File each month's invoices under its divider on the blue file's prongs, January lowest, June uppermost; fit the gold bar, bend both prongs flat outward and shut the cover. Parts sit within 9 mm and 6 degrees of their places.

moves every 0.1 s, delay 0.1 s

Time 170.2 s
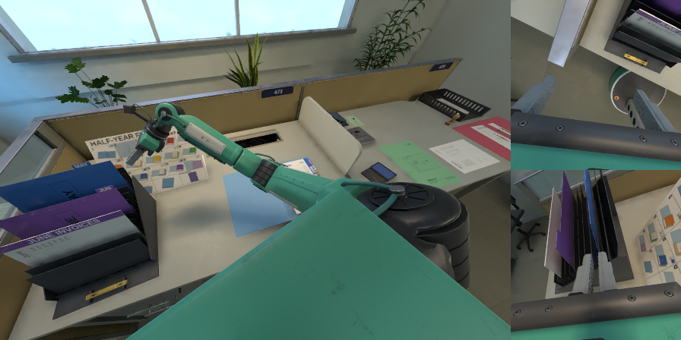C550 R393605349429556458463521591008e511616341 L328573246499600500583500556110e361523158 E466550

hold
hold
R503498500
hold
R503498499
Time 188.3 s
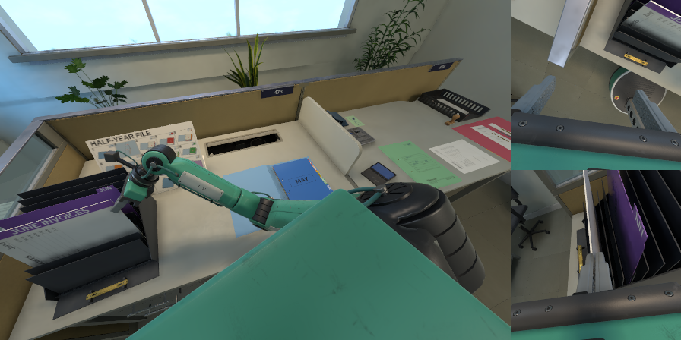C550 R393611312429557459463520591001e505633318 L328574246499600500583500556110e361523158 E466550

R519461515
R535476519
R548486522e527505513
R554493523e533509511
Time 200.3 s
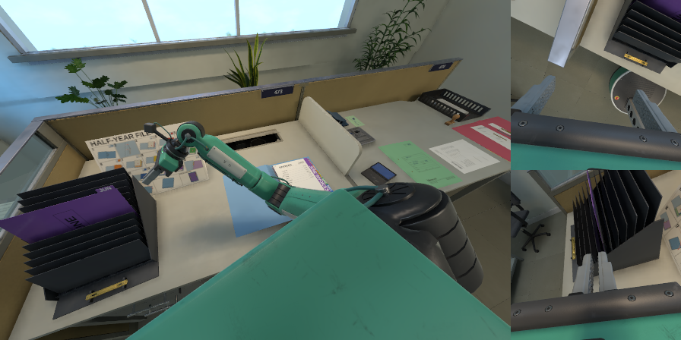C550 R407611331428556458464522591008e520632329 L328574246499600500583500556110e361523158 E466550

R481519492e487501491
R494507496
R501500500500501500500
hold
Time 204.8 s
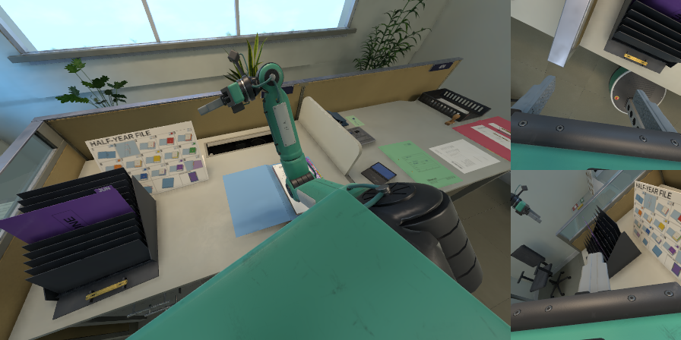C550 R464568364408530475493550586000e547631337 L328574246499600500583500556110e361524158 E466550

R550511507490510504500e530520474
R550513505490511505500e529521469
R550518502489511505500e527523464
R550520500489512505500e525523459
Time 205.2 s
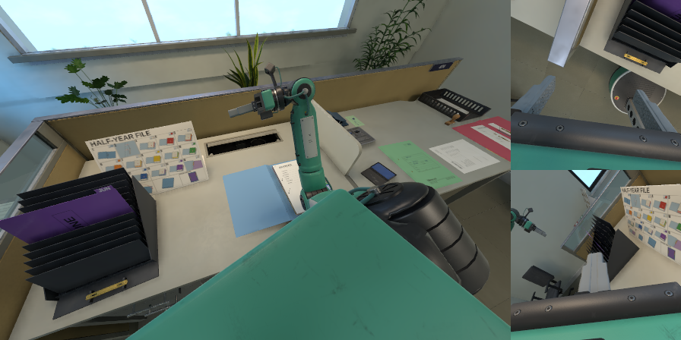C550 R487573366403520488503563577000e560640324 L328573246499600500583500556110e361524158 E466550

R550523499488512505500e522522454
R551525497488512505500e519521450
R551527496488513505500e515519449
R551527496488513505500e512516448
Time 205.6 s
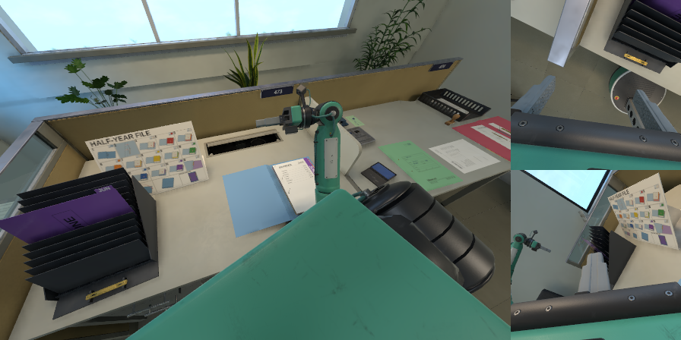C550 R505582366401513501510574566000e568649304 L328574246499600500583500556110e360523158 E466550

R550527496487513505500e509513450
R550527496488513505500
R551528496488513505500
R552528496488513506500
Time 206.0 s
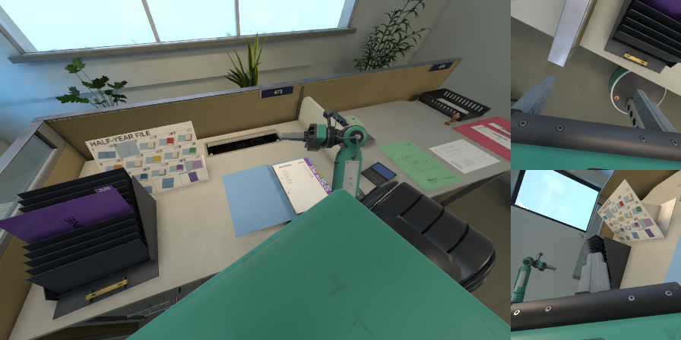C550 R525593364402507518515585550000e571653284 L328574246499600500583500556110e360523158 E466550

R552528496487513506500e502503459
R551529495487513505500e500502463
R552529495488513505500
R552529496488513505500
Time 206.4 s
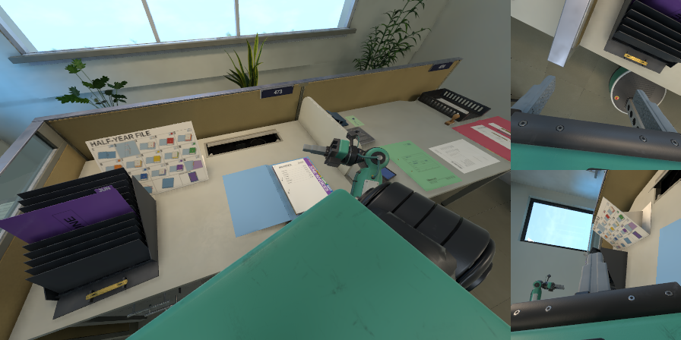C550 R546604363406504535516594531000e572654268 L328574246499600500583500556110e360523158 E466550

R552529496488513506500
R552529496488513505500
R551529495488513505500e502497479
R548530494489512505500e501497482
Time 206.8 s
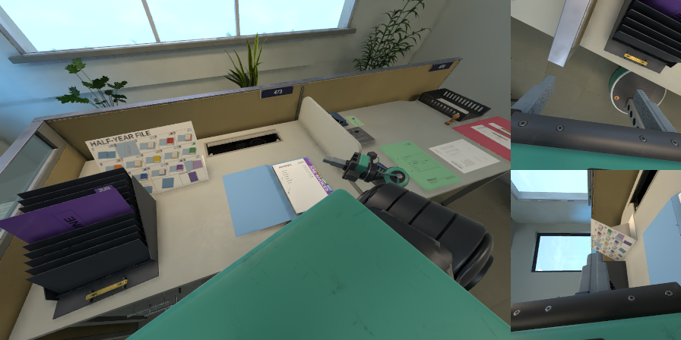C550 R567616361414505551512599512000e574652258 L328574246499600500583500556110e360523158 E466550

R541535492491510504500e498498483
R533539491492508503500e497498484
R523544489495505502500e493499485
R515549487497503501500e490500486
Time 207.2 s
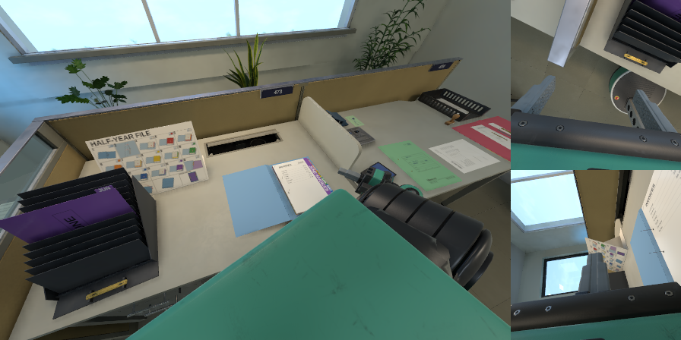C550 R583631358421507561507600498000e573652251 L328574246499600500583500556110e360523159 E466550

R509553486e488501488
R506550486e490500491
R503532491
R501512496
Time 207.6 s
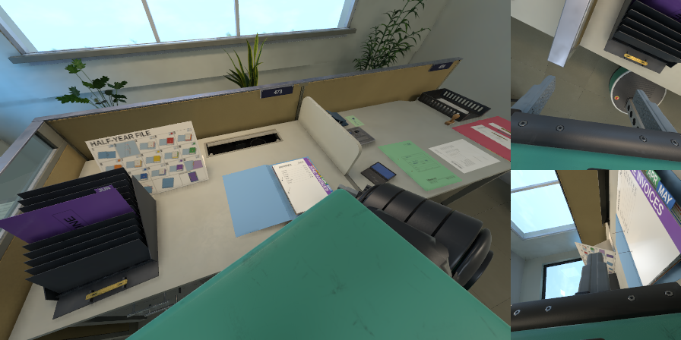C550 R586652353422507562506600496000e569652248 L328574246499600500583500556110e360523159 E466550

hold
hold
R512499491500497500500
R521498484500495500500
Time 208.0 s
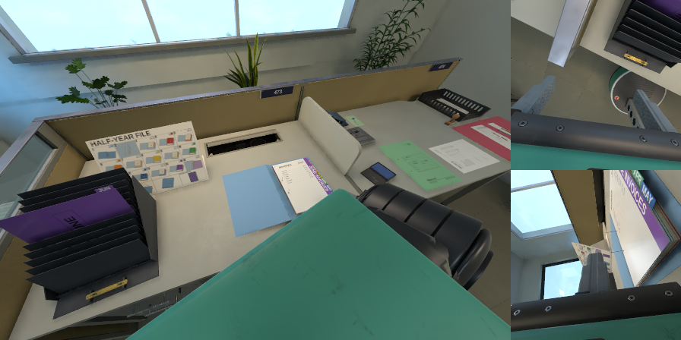C550 R586653352422507562506600496000e570651247 L328574246499600500583500556110e360523159 E466550

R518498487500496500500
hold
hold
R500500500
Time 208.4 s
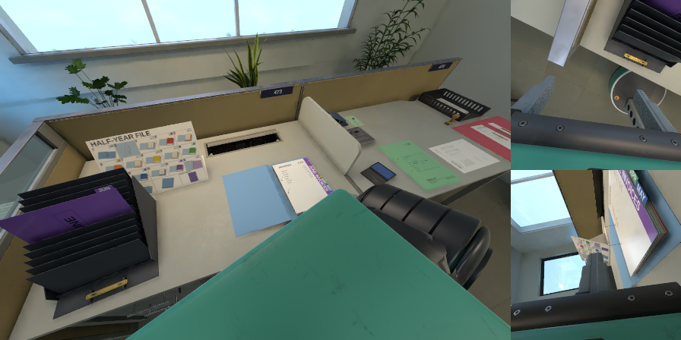C550 R592653348419508558507600496000e574650246 L328574246499600500583500556110e360523159 E466550

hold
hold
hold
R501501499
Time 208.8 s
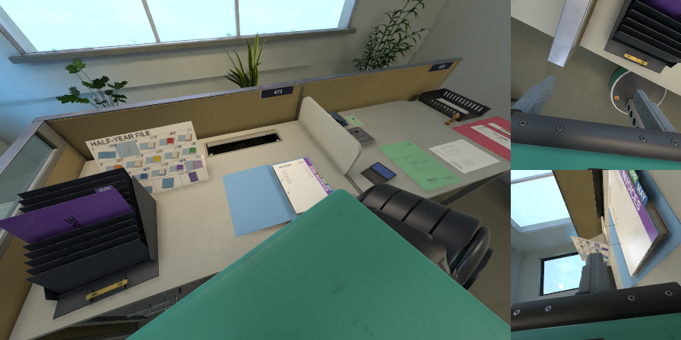C550 R592653348419508558507600496000e575650246 L328574246499600500583500556110e360523159 E466550

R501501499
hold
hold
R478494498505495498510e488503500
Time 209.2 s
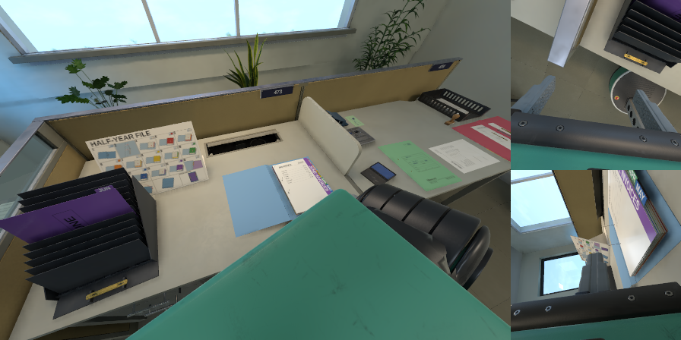C550 R592653348419508558507600496000e575650246 L328574246499600500583500556110e360523159 E466550

R455488496510490497509e479505498
R443484495512488496500e475505497
R444484495511488495500e486501491
R444484495511488495500e494498488
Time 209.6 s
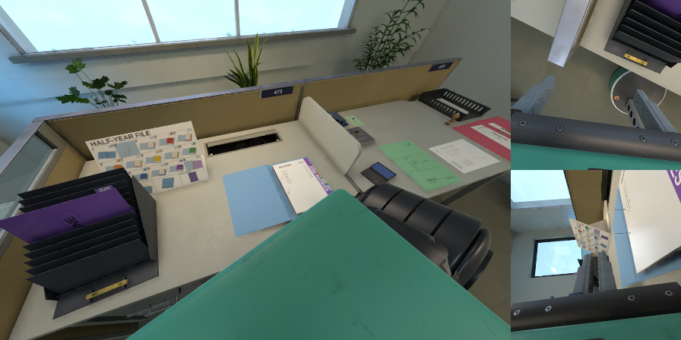C550 R571647346411505546512598512008e567651244 L328574246499600500583500556110e360523159 E466550

R445485494512488496500
R445485494512488496500
R444485495512487496500
R445485495511487496500
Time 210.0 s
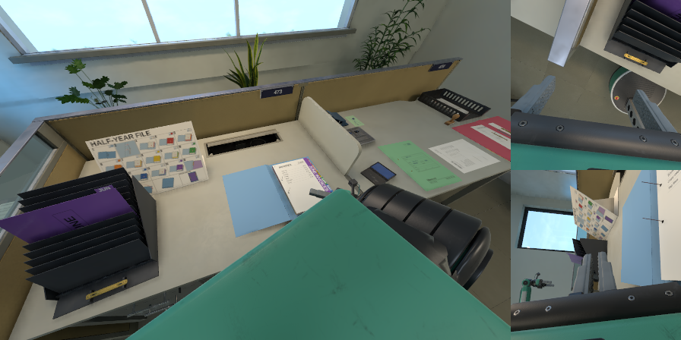C550 R547641344405505531515594531008e562652243 L328574246499600500583500556110e360523159 E466550

R446486495511488496500e498501502
R446486495512488496500e501501503
R447486494512488495500e495503508
R446486495511488495500e488505514
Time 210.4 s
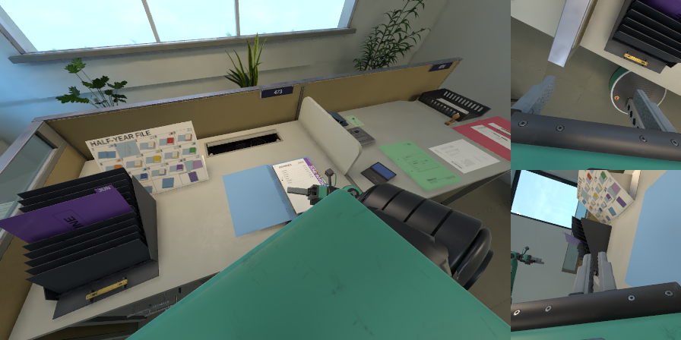C550 R524635342401508515514586549008e560653244 L328573246499600500583500556110e360523159 E466550

R445486495511488496500e486505517
R446486495511488496500e486505519
R447486495512488496500e485505522
R447486495512488495500e484506526
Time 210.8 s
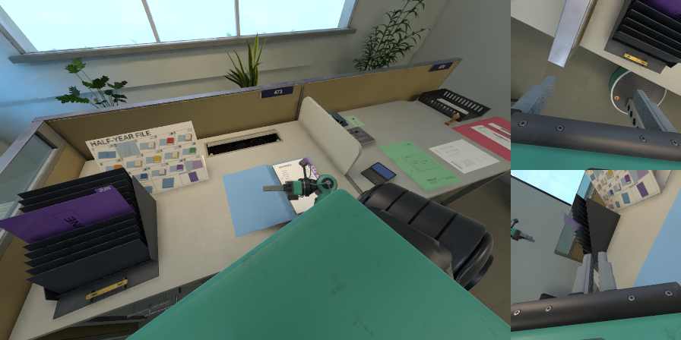C550 R500630339401513499509576565008e554655252 L328574246499600500583500556110e361523159 E466550

R447486495511488495500e483505528
R447487495511488495500e482504531
R447487496512488496500e481503533
R447487496512488496500e479502535
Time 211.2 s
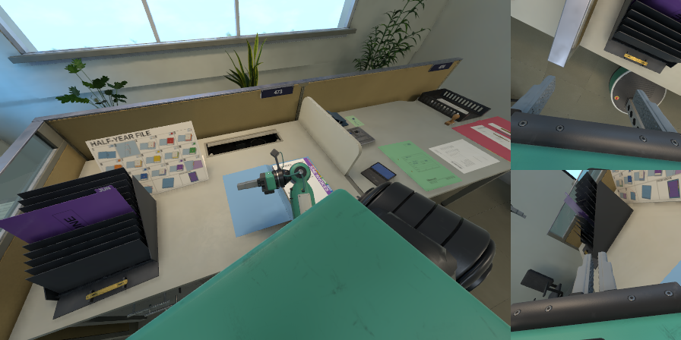C550 R475624337404522483500562579008e546656264 L328574246499600500583500556110e361523158 E466550

R447486495511488495500e477499537
R447487495511488495500e474497539
R447487496512488496500e472495540
R447487496512488496500e470492540
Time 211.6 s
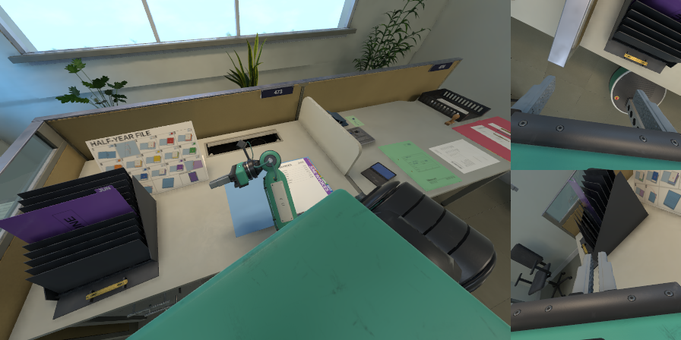C550 R455619335409531473491550586008e536655280 L328574246499600500583500556110e361523158 E466550

R447486496511488495500e468488540
R447487496511488495500e466485539
R448487496512488496500e464482537
R448487496512488496500e463479536
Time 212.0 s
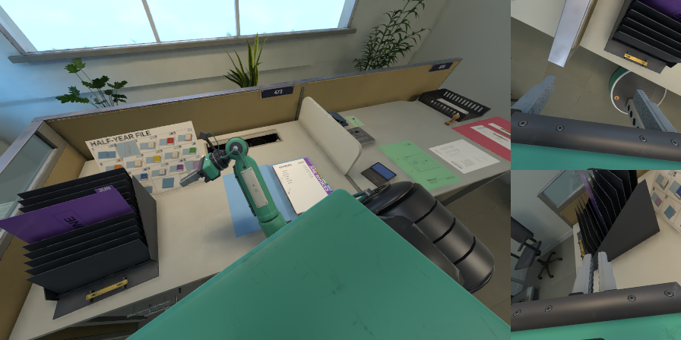C550 R432614333417542463478536591008e522650296 L328574246499600500583500556110e361523158 E466550

R448487497511489495500e463475535
R448488497511489495500e465473534
R450493495510490496500e474472538
R456509492507493498500e484482523
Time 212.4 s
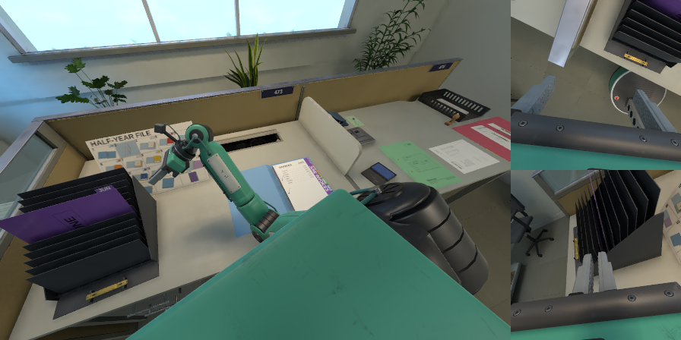C550 R410610331427554458465524591008e509639310 L328574246499600500583500556110e361523158 E466550

R465523490504497499500
R480519492
R494507497
hold
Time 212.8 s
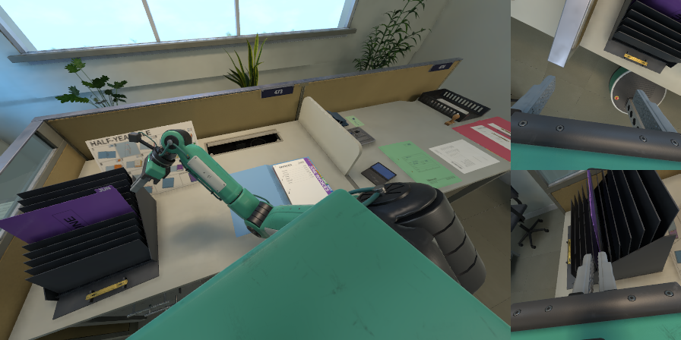C550 R400616329429556458463521590008e506637311 L328574246499600500583500556110e361523158 E466550

R502500501500500500500
R500501500
R491503496
R482506492
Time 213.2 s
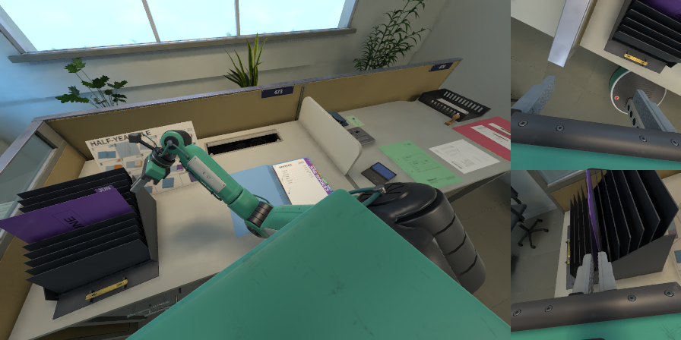C550 R399617328429556458463521590008e505637311 L328574246499600500583500556110e361523158 E466550

R479507491
R481506490e487496492
R483505490500501500500e488496493
R484505491e492496500
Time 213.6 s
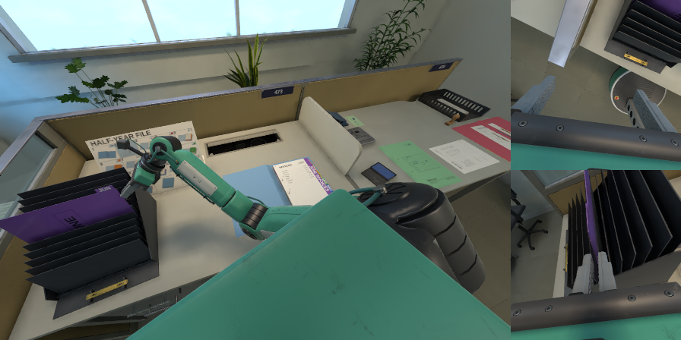C550 R390620324429556458463521590008e501635308 L328574246499600500583500556110e361523158 E466550

R490503495e497496504
hold
hold
hold
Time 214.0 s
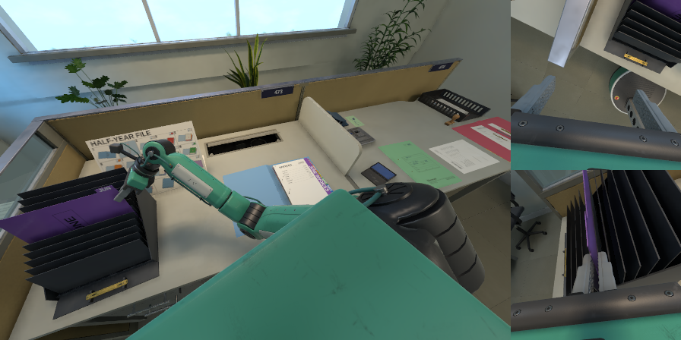C550 R387621323429556458463521591008e500635309 L328574246499600500583500556110e361523158 E466550

R502498499500500500492
hold
hold
hold
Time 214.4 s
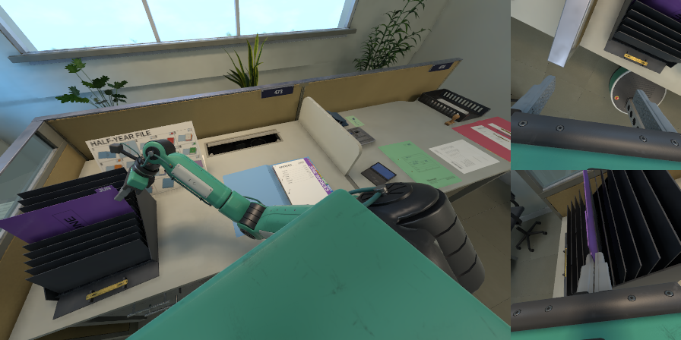C550 R387621323429556458463521591000e500635309 L328574246499600500583500556110e361523158 E466550

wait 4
R501498500
hold
hold
hold
R500480504
R498461508
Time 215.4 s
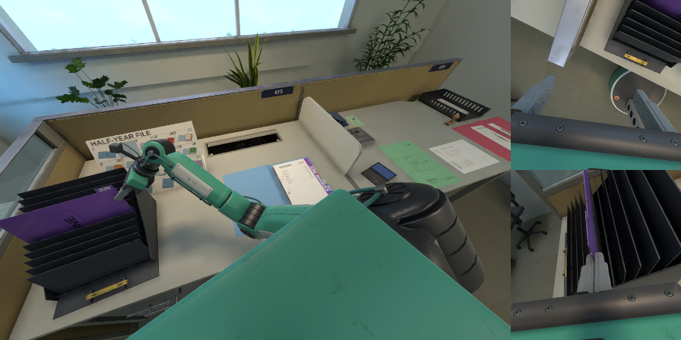C550 R387619324429557458463521591000e499633310 L328574246499600500583500556110e361523158 E466550

R497450509
R497452509e487474526
R497451509e488472527
R498452510e486471522
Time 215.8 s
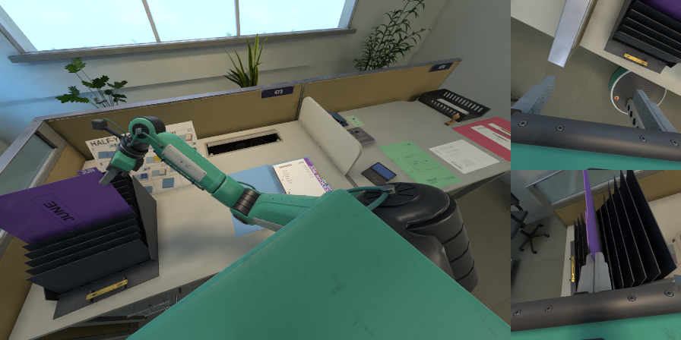C550 R385598328429557458463521591000e494623321 L328574246499600500583500556110e361523158 E466550

R498453509e483471516
R497455508e484472513
R499471504500500501500
R501489501
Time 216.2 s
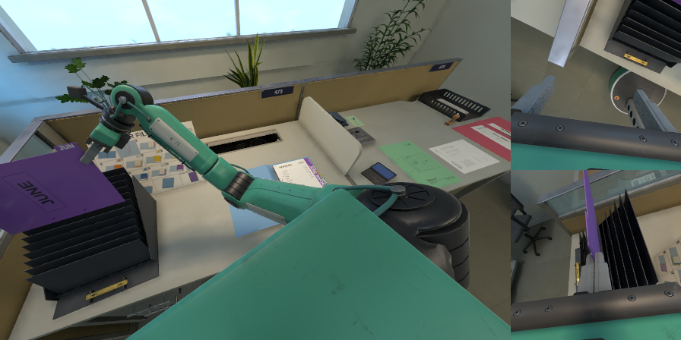C550 R384582331429556458463521591000e488612326 L328574246499600500583500556110e361523158 E466550

R502499500
hold
B499500500
B490500499
B477500498
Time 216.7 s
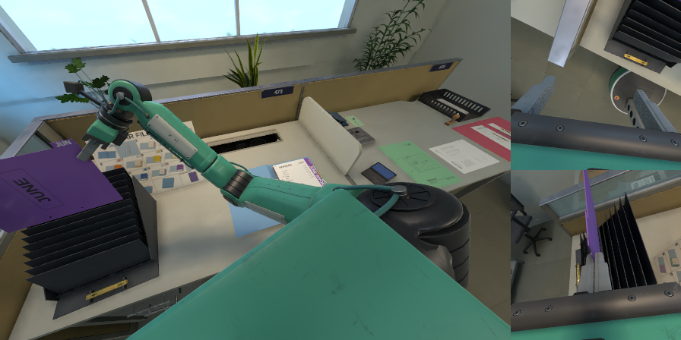C550 R384582331429556458463521591000e489612325 L329574246499600500583500556110e362523157 E466550

B467501498
B469501498
B482500499
hold
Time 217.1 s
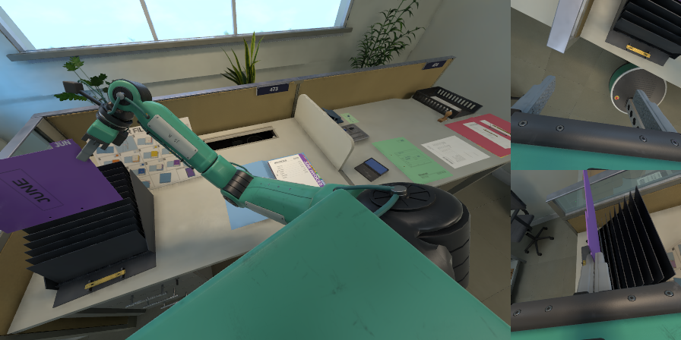C550 R384581331428556459463520591000e487613328 L329573246499600501583500556110e360524159 E466550

hold
hold
hold
hold
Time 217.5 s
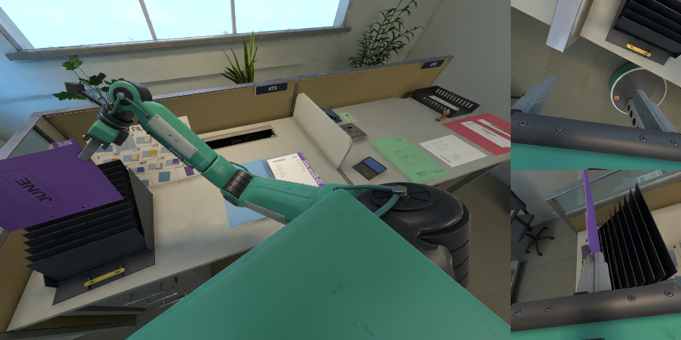C551 R384582331429556458463521591000e489612325 L328574246500600500583501556110e362523156 E466550

hold
hold
hold
hold
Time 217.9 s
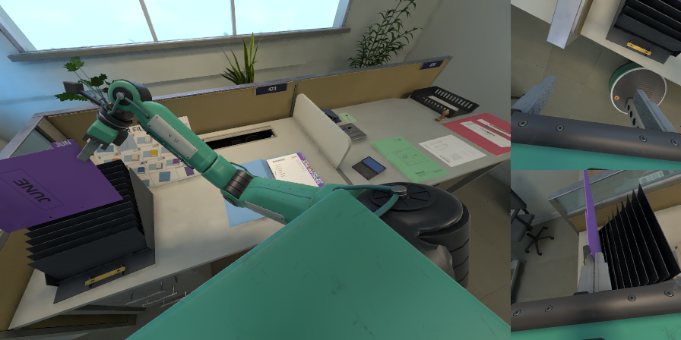C550 R384582331429556458463521591000e488612326 L328574246499600500583500556110e361523158 E466550

hold
R524503502496505502500
R546508507491510504500
R557511512488512505500e539545486
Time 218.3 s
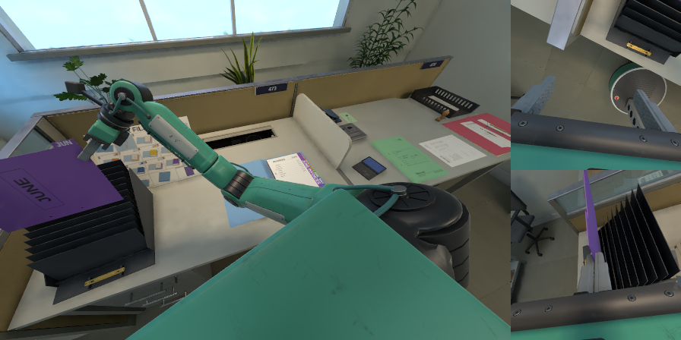C550 R390583332426554460467524592000e495620325 L329574246500600500583500556110e362524158 E466550

R557510511488512505500e537541481
R555511510489511505500e537537480
R555511509489511505500e538534479
R555511510489512505500e538531476
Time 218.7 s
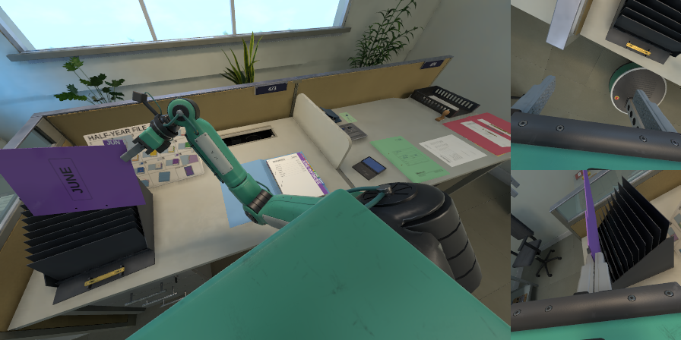C550 R412588336416542465481536591000e511636317 L328574246499600500583500556110e361523158 E466550

R556511511489512505500e538529474
R556511511488511505500e536525472
R556511511488511505500e536523471
R556511511489512505500e535520469
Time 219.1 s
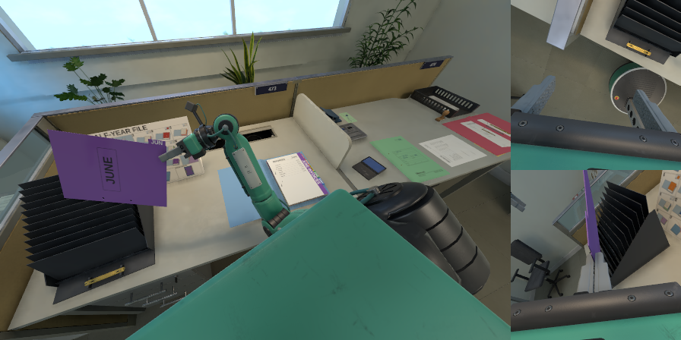C550 R435593340408531475493550586000e526648305 L328574246499600500583500556110e361523158 E466550

R557512511489512505500e533518468
R557512511489512505500e531515467
R557511511489512505500e530512467
R557511512488512505500e528509466
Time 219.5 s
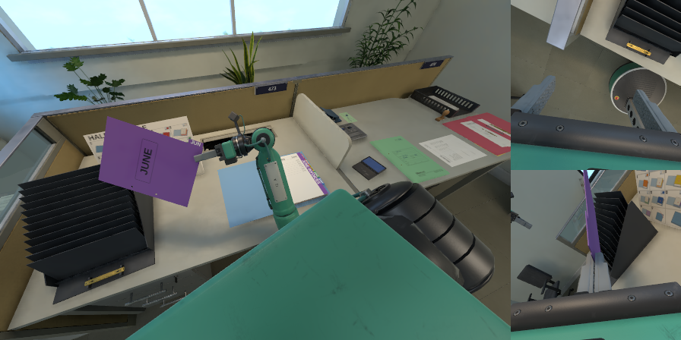C550 R458598345403521487503563578000e540654291 L328573246499600500583500556110e361523158 E466550

R557512512488512505500e525507467
R556512512489512505500e523505467
R557512511489512505500e521503469
R557512511489512506500e519502471
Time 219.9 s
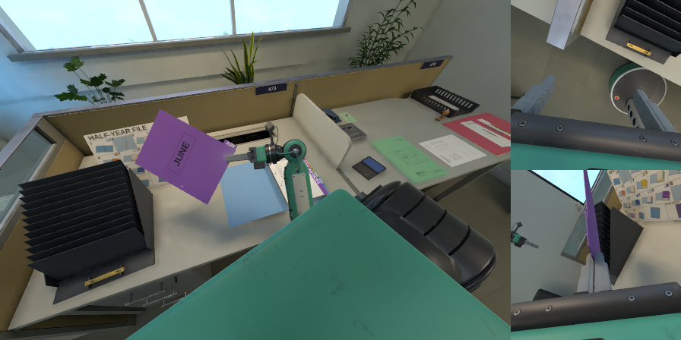C550 R481603350401513501511575565000e550656278 L328574246499600500583500556110e361523158 E466550

R558513512489512506500e518501473
R558513512489512505500e516499476
R558513512489512505500e515498478
R558513512489512505500e514498481
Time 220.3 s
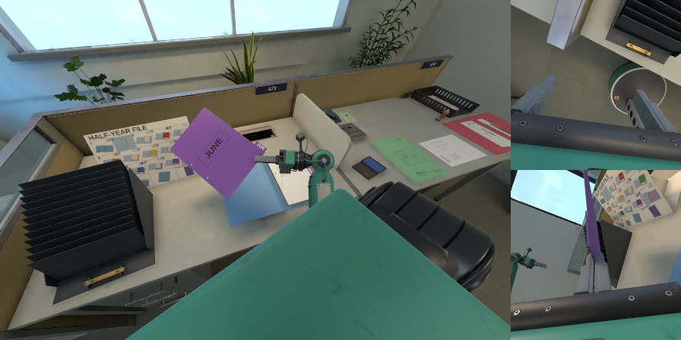C550 R507609355402507519515586548000e557656267 L328574246499600500583500556110e360523158 E466550

R558513512489512506500e513498484
R558513512489512506500e513497486
R559514512489512505500e514497488
R559513512489512505500e514497491
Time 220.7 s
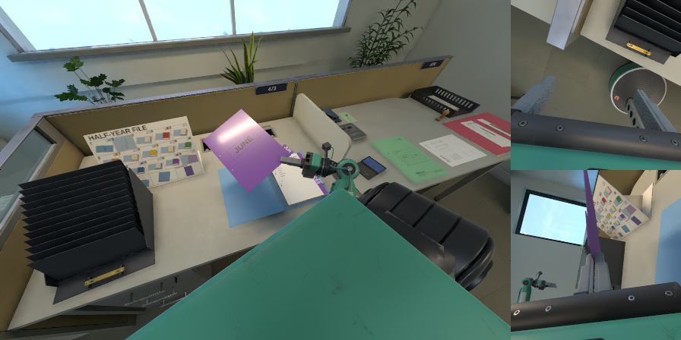C550 R527614360405504532516593533000e563655261 L328574246499600500583500556110e360523158 E466550

R559513511489512505500e514497493
R559514512489513506500e514497495
R559514512489513505500e515496496
R558515511489512505500e516496498
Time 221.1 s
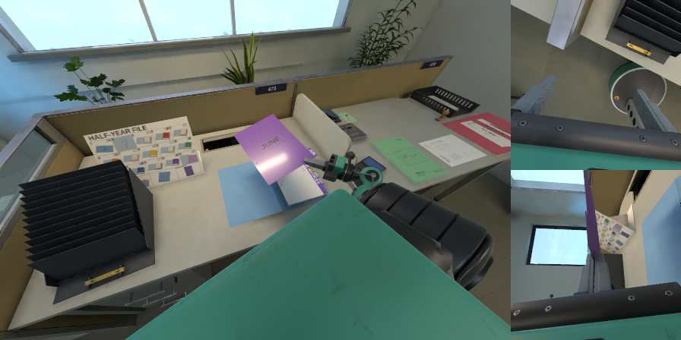C550 R551619365412504547513598515000e570654259 L328574246499600500583500556110e360523158 E466550

R555517509489511505500e515496499
R548523505491510504500
R538530501494508503500
R527539495496505502500
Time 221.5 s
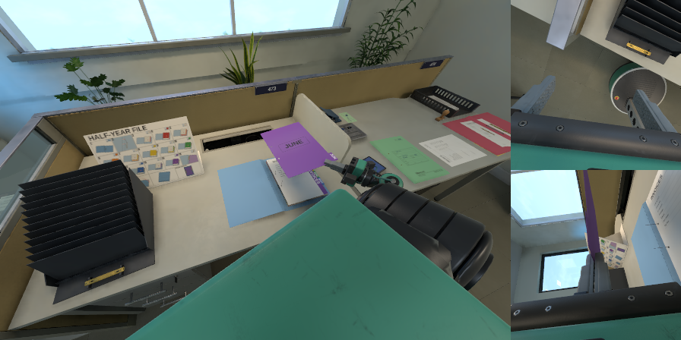C550 R572628368420507559509600500000e574652257 L328574246499600500583500556110e360523158 E466550

R517546491497503502500e491501489
R510552487e487502489
R506551486e488501491
R504533490
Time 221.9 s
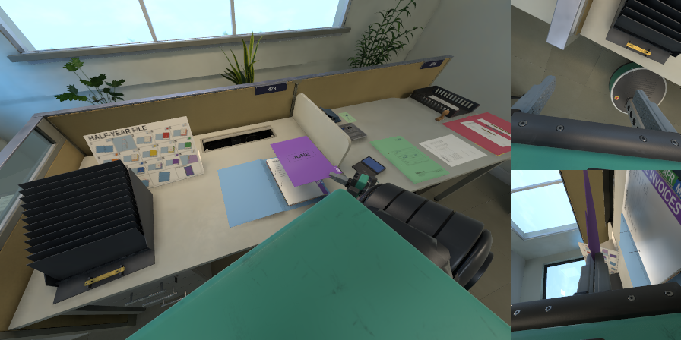C550 R579648364422507562506600496000e570652252 L328574246499600500583500556110e360523159 E466550

hold
hold
hold
R493504502501498499500
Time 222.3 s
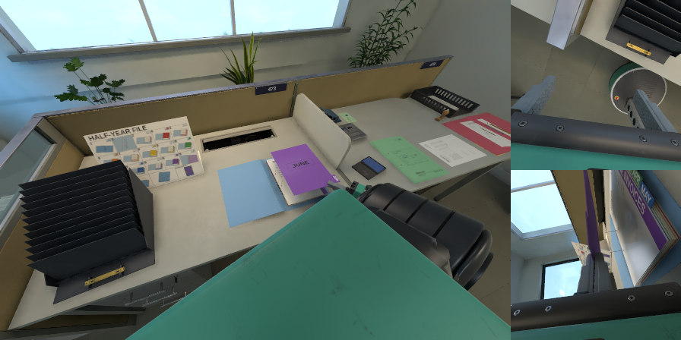C550 R579653363422507562506600496000e570652252 L328574246499600500583500556110e360523159 E466550

R487509504501497499500
R490511503
R497511501
R501511499
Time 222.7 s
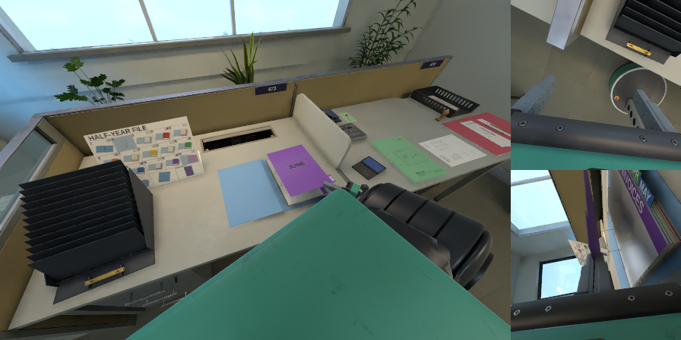C550 R575657364420508560508600497000e569653252 L328574246499600500583500556110e360523158 E466550

R501510499
R501510499
R501510499
R499506497495501501500
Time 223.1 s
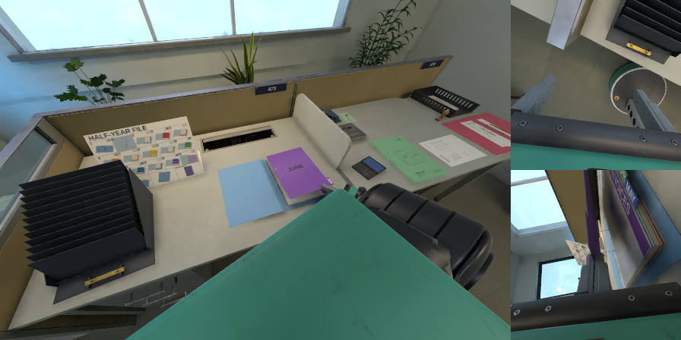C550 R575661364420508560508600497000e568653253 L328574246499600500583500556110e360523159 E466550

R497501495490503501500e496499492
hold
R500498498497501500530
hold
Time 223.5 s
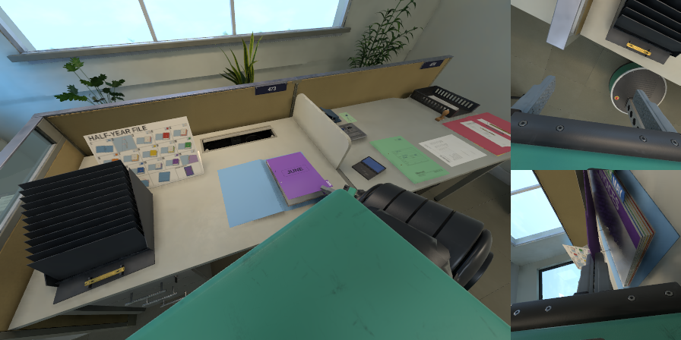C550 R574662363422513561507599488000e568653250 L328574246499600500583500556110e360523159 E466550

hold
hold
hold
hold
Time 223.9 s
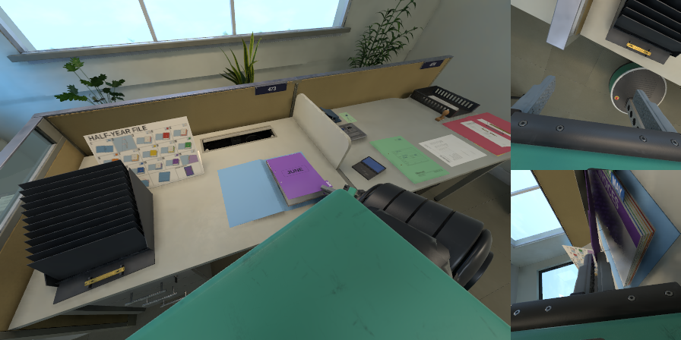C550 R574662363422514561507599487027e567653250 L328574246499600500583500556110e360523159 E466550

R501501500500500499500
R501503500496499494500
R501505500492499488500
R501506500490499484500
